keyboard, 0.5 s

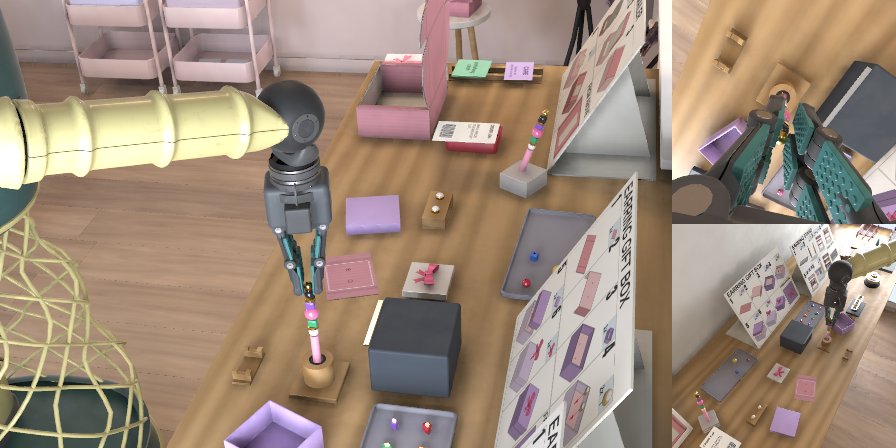R -101 763 1068, 0 100 0, 100 0 2, 11. Camera 945, -5 54 84, 100 8 0

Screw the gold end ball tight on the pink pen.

> a1 q2 z14
